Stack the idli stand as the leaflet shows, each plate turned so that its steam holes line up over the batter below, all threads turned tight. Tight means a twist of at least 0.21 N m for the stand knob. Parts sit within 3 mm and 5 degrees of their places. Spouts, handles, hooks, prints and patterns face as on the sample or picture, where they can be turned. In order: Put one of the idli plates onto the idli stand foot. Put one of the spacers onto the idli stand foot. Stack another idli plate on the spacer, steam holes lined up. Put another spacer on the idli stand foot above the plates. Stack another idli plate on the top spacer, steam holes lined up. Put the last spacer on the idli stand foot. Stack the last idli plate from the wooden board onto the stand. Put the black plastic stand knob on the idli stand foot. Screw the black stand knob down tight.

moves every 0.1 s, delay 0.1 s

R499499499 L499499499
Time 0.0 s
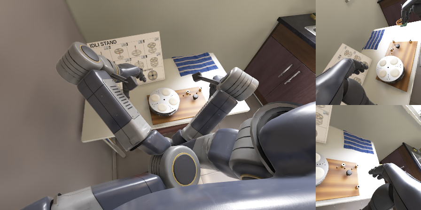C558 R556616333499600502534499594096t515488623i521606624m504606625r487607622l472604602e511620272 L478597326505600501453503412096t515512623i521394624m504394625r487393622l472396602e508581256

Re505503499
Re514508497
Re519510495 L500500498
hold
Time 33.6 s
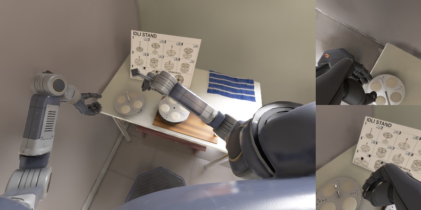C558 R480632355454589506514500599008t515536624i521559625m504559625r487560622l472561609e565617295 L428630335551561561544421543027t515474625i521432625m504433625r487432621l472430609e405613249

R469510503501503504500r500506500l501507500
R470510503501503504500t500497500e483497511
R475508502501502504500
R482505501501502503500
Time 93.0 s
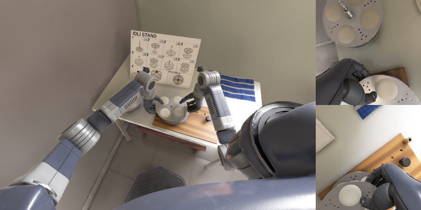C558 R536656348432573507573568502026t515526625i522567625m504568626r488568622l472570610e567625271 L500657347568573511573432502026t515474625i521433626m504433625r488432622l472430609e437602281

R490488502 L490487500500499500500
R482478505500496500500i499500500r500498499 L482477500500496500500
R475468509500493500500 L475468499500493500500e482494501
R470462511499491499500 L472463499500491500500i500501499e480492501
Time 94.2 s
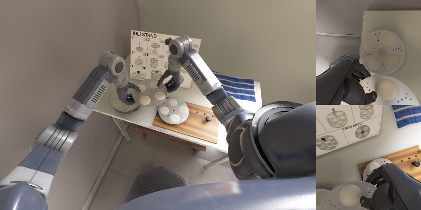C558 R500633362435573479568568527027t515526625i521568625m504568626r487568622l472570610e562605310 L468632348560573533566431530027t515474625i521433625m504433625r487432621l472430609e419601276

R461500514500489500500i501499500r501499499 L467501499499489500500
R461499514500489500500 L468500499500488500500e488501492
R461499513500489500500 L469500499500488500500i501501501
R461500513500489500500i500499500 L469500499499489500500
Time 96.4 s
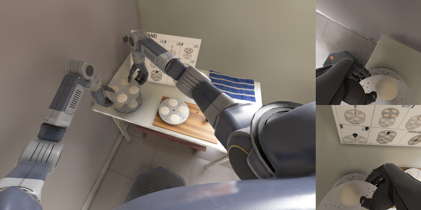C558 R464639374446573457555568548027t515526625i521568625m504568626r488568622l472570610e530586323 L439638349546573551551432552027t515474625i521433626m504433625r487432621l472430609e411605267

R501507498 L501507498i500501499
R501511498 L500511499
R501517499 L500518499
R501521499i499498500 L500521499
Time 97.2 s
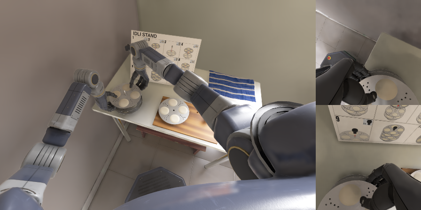C558 R464651374446573457555569548026t515526625i521567625m504568626r488567621l472570610e527589321 L439651349546573551551432552027t515474625i521433625m504433625r487432622l472430609e413609263

R505500502i500501500r500501500 L496501495
R508500506 L493500492i500499501r500499499
R511499508 L490500489
R511499508 L490500489
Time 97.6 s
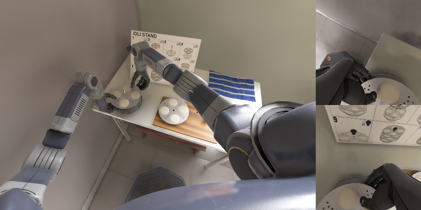C558 R467652376446573457555569548026t515526625i521567625m504568626r488567621l472570610e527588322 L436651347546573551551432552027t515474625i521433625m504433625r487432621l472430609e412610261

R508499505 L494500493
L498499497
hold
hold
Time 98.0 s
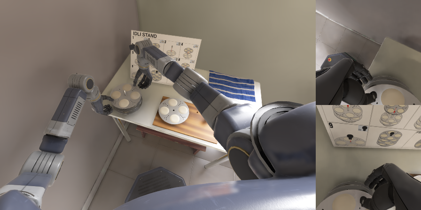C558 R469652379447573457555568548026t515526625i521567625m504568626r488568621l472570610e527587322 L434652345546573550551432552027t515474625i521433626m504433625r487432621l472430609e411611259

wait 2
R502499498 L501499499
hold
R502499498
L501499499
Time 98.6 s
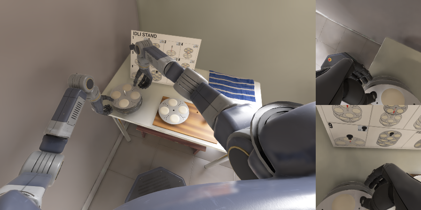C558 R469652378447573457555568548026t515526625i521567625m504568626r488568621l472570610e528587322 L434652345546573550551432552027t515474625i521433626m504433625r487432621l472430609e411611259

hold
hold
R505497501t500498500i500503500m500502500r500503500l500503500 L501497498e497497501
R511494503501499500500 L500493497501499499500e496498499
R524493501504496501500e528509502 L499488495503497499500e497501496
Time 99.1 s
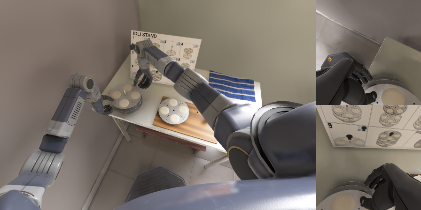C558 R471651379447573457555568548028t515525625i521569625m504569626r488569621l472571610e529587323 L434651345546573551551431552027t515474625i521433626m504433625r487432621l472430609e411611259

R536494496506493502500 L499484493503496499500
R545498488508490503500 L500482491503496498500
R549501482509488504500 L500481491504495498500
R550502478510487505500 L500481492504495498500
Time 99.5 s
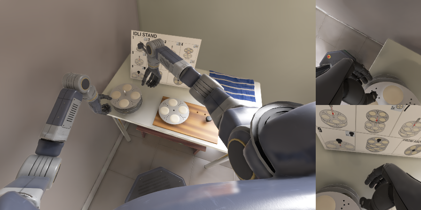C558 R487650377449576459547564561031t515524625i521570625m504570626r487571621l472573610e552599317 L434644342545569557546428552027t515474625i521433626m504433625r487432621l472430609e410613255

R550501478511486505500e549528464 L499481492504496498500
R551502478511486504500e543524461 L499481491504496498500
R551502478511487504500e536522457 L499481492504495498500
R551502478510487504500 L499483493503496499500
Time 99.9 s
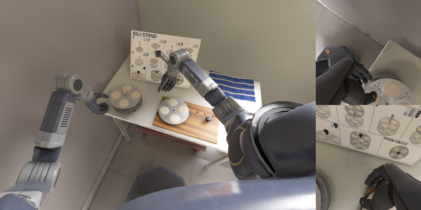C558 R509651368452579462528555578031t515524625i521570625m504570626r487571621l472573610e572611299 L433636339542564564541423550027t515474625i521433626m504433625r487432621l472430609e410614252

R551502479510486504500 L499486494503497499500
R552502479510486504500 L499492496502498499500
R552502479511486504500 L500496497
R552503478511486504500e507510459
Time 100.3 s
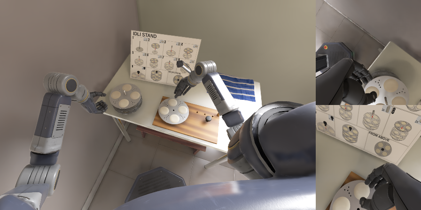C558 R531652359454582465508543590031t515524625i521570625m504570626r487571621l472573610e578619278 L432631338540561568537421549027t515474625i521433626m504433625r487432621l472430609e410615251

R552503478510486504500e506506465
R552503478510486504500e504504471
R552503479511486504500e504502476
R552502479511486504500
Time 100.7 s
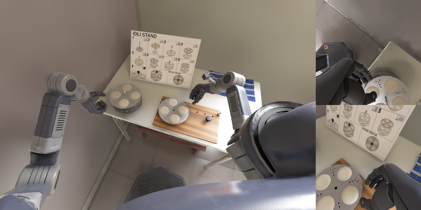C558 R554654350455584470487527595031t515524625i521570625m504570626r487571621l472573610e580621264 L433630338540561568537421549027t515474625i521433626m504433625r487432621l472430609e410615252

R552502478511486504500e502500490
R552504478511486504500e499501498
R549506479510486504500e505496502
R542507482509488503500
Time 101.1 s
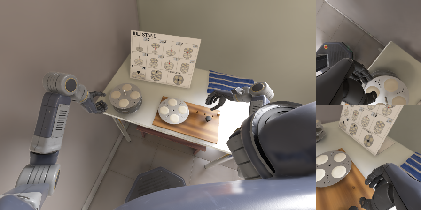C558 R577655342455586475466509594031t515524625i521570625m504570626r487571621l472573610e581621262 L433630338540561568537421549027t515474625i521433626m504433625r487432621l472430609e409615252

R533507486507491502500
R520505491504494501500 L499500499
R508502496
hold
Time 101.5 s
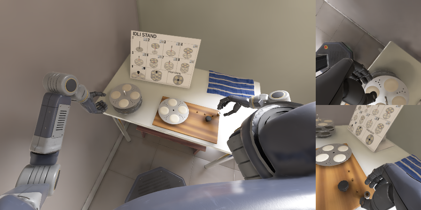C558 R589658337455586478455500590031t515524625i521570625m504570626r487571621l472573610e585618262 L432631338540561568538421549027t515474625i521433626m504433625r487432621l472430609e409615252

hold
hold
hold
hold
hold
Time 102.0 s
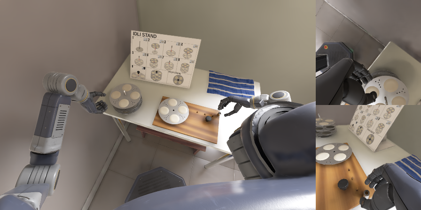C558 R589659337455586477455500589031t515524625i521570625m504570626r487571621l472573610e585618262 L432631338540561568538421549027t515474625i521433626m504433625r487432621l472430609e409615252

R499499499501500500500
L499500498
R499499499
hold
R499500499
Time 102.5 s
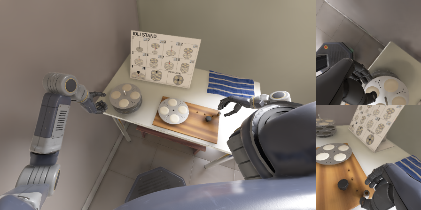C558 R589658337455587478455500589031t515524625i521570625m504570626r487571621l472573610e585619262 L432631338540561568538421549027t515474625i521433626m504433625r487432621l472430609e409615251

L499499499
R499502501
R498505503
R498510503
R498513502t500505500i500497500m500496500r500497500l500497500
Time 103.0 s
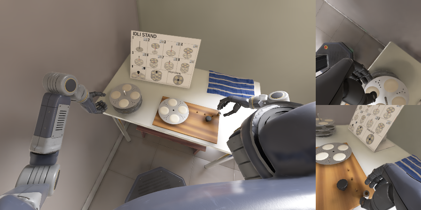C558 R588660338455587478455500589031t515524625i521570625m504570626r487571621l472573610e584619263 L432631338540561568537421549027t515474625i521433626m504433625r487432621l472430609e409615251

R499515501t500506500i500495500m500494500r500495500l500496500
R499514500t500506500i500495500m500494500l501495500
R499510499t500505500i500495500m500494500r500495500l501494500
R500505499t500505500i500495500m500494500r500495500l500494499
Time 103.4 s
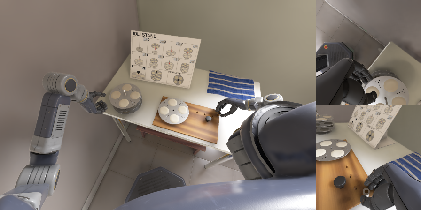C558 R588667339455587478455500589019t515530625i521565625m504564626r488566621l472568610e584619264 L432631338540561568538421549027t515474625i521433626m504433625r487432621l472430609e409615251

Rt500505500i500495500m500494500r500495500l500494499
Rt500503500i500495500m500494500r500495500l500494500
Rt500502499i500498500m500498499r500495500l500495500
Rt500507498i500497499m500498499r500494500l500495500
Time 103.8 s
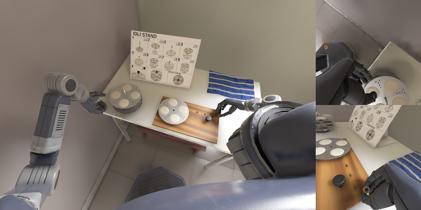C558 R588668339455587478455500589012t515532625i521561626m504558627r488560621l472560609e584619264 L432631338540561568537421549027t515474625i521433626m504433625r487432621l472430609e410615251

Rt501513496i500496498m500498498r500496501
R499499499t500511497r500496500
R499493499r500498500
R498487499t500508498m501496499
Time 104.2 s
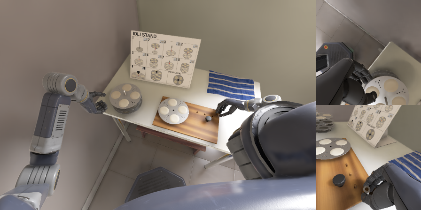C558 R588667339455587478455500589010t516535624i521561625m504559626r488554622l472556609e584619264 L432631338540561568537421549027t515474625i521433626m504433625r487432621l472430609e409615251

R495479499
R489473500500501500500
R476473503500502500500
R463476505500503500500
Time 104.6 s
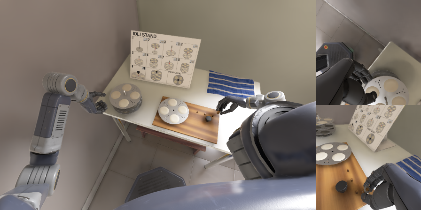C558 R584658339455587478456500590010t515534625i521561625m504559626r488554622l472556609e581621263 L432631338540561568538421549027t515474625i521433626m504433625r487432621l472430609e409615251

R454481505500503499500t500509497i500494498m500496498
R450484506501504499500t500511496
R448486507501504500500t501512496i500493498m500495497
R448486507501504500500
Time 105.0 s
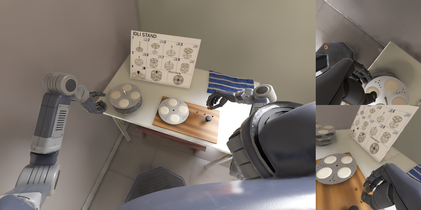C558 R565650343455587481461500592010t515535624i521561625m504559626r488554622l472556609e570626260 L432631338540561568537421549027t515474625i521433626m504433625r487432621l472430609e410615251

R449486506501504499500
R449486506501505499500
R449486507501505500500
R448486507501504500500
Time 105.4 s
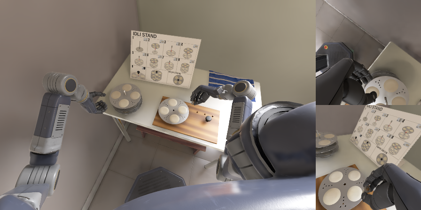C558 R542645346455588485468499595009t516535624i522560625m504559625r488554622l472556609e561629259 L432631338540561568537421549027t515474625i521433626m504433625r487432621l472430609e410615251

R449486507501504500500
R449486506501504499500
R449486506501505499500
R449486507501505500500e511497519
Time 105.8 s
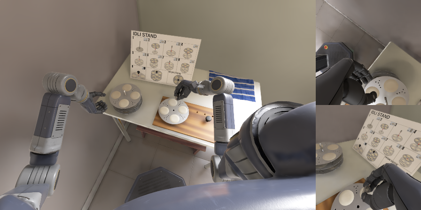C558 R520639349456589489473499596009t516535624i522560625m504559625r488554622l472556609e559629262 L432631338540561568537421549027t515474625i521433626m504433625r487432621l472430609e410615251

R449486507501504500500e514494527
R449487507500504500500
R449487507500505500500
R450488507501505500500
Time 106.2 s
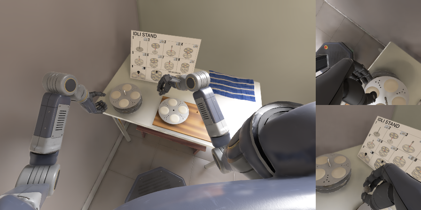C558 R497633353456589492479499598009t516535624i522560625m504559625r488554622l472556609e564625277 L432630338540561568537421549027t515474625i521433626m504433625r487432621l472430609e410615251

R451491506501505500500
R452495505501505500500
R451499506501505500500e482486537
R450501507501505500500
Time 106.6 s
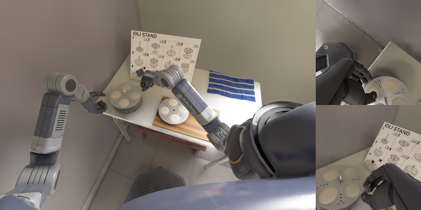C558 R476630356456590496486498599009t516535624i522560625m504559625r488554622l472556609e558620293 L432631338540561568537421549027t515474625i521433626m504433625r487432621l472430609e410615251

R453503506501504500500
R459504505501503500500
R472506503501503500500
R485507501
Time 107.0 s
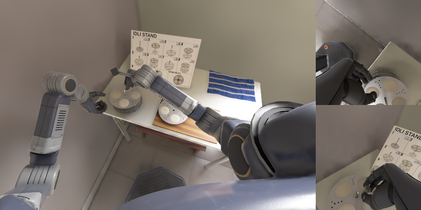C558 R456632359457590499492497600009t516535624i522560625m504559625r488554622l472556609e548615302 L432630338540561568537421549027t515474625i521433626m504433625r487432621l472430609e410615251

R494505500500501500500
R499502499
R501501499
hold
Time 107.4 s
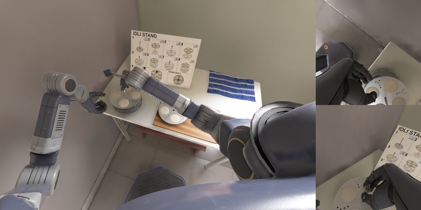C558 R453634360457590500493497600009t516535624i522560625m504559625r488554622l472556609e546615303 L432630338540561568537421549027t515474625i521433626m504433625r487432621l472430609e410615251

hold
hold
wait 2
R502499499
hold
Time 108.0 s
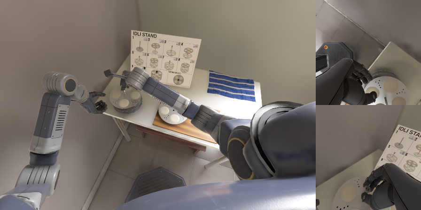C558 R454634360457590500493497600009t516535624i522560625m504559625r488554622l472556609e546615303 L432630338540561568537421549027t515474625i521433626m504433625r487432621l472430609e410615251

hold
hold
R500500499500500498500t501511497i499492498
R500501498500500497500
R500503498501500497500
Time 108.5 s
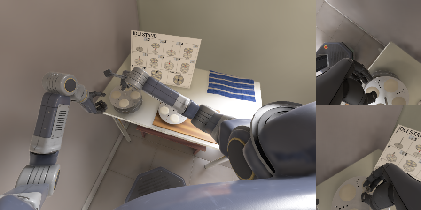C558 R454635360459591500493497600009t516535624i522560626m504559625r488554622l472556609e546614303 L432630338540561568537421549027t515474625i521433626m504433625r487432621l472430609e410615251

R500505499501500497500
R500509499
R500512499
R501518499e502502497
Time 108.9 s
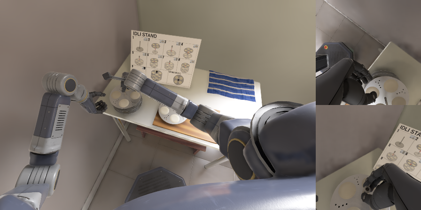C558 R454639360462592500493497600009t516535624i521560626m504559625r488554622l472556609e545615302 L432630338540561568537421549027t515474625i521433626m504433625r487432621l472430609e410615251

R501522499t501508498i499495498m500497499
R501519499t500503499i500498499m500499499
R500512499t500499500i500501500m500501500r500501500l500501500
R500505499t500498500i500502500m500502500r500503500l500503500
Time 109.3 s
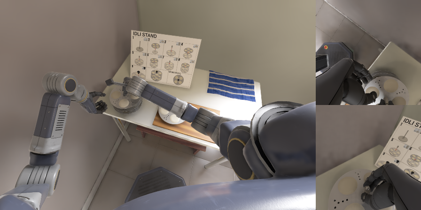C558 R454647360462592500493497600011t515534625i522561626m504559625r488554622l472556609e546617300 L432630338540561568537421549027t515474625i521433626m504433625r487432621l472430609e410615251

Rt500497500i500503500m500504500r500504500l500504500
R501499499t500496500i500504500m500505500r500505500l500505500
Rt500494500i500506500m500507500r500512500l499511500
Ri500504500r500510500l500509500
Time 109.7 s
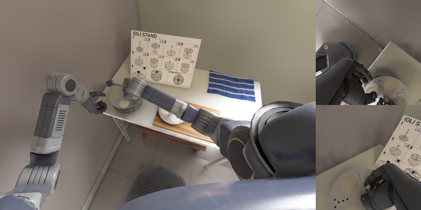C558 R454647360462592500493497600021t515529625i521566626m504565625r488561622l472563609e546617300 L432630338540561568537421549027t515474625i521433626m504433625r487432621l472430609e410615251

hold
Rl501502500
Re504493510
R500499499e509485519
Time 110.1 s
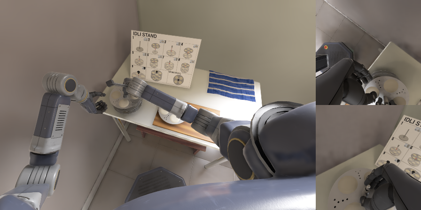C558 R453647359462592500493497600026t515526625i521568626m504568625r488568622l473569609e547616302 L432630338540561568537421549027t515474625i521433626m504433625r487432621l472430609e410615251

Rm500499500e511480523
Re510478524
Re509476524
Re507473524
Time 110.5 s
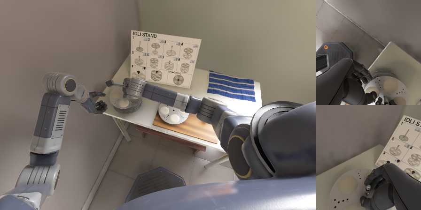C558 R453647360462592501493496600026t515526625i521568626m504567625r488568622l473570609e551607311 L432631338540561568537421549027t515474625i521433626m504433625r487432621l472430609e410615251

Re505471524
Re503469523
Re500468521
R501499499e499473516
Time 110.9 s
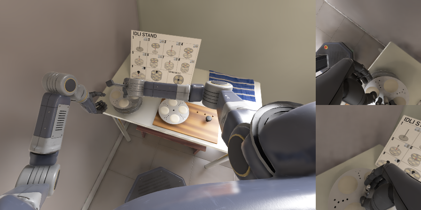C558 R453647360462592501493496600026t515526625i521568626m504567625r488568622l473570609e553593321 L432630338540561568537421549027t515474625i521433626m504433625r487432621l472430609e410615251

Re498486508
hold
hold
hold
R502495499 L504500500500501500500
